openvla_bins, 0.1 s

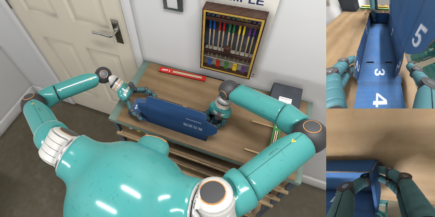R 219 65 1100, -6 56 83, 92 36 -18, 0, tips 0 -18 144, 12 -1 143, -12 -1 144. L -74 -10 1159, 79 58 22, -44 77 -46, 113, tips 0 67 145, 12 -62 146, -12 -62 146. Base. Camera 1855, -9 -55 -83

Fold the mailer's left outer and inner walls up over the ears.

128 128 128 128 128 128 0 128 128 128 128 128 128 128 128 128 116 122 128 127 124 126 246 128 128 128 128 125 128 128 126 128 128 128 128
